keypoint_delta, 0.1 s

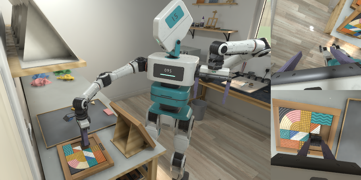R -300 735 881, 0 100 1, -50 -1 87, 46. L 384 422 841, 0 100 0, -90 0 44, 128. Base. Camera 804, 0 41 91, 100 -1 0

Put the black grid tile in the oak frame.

R500503495495499506504501488 L500500500500500501500500501 B500500500
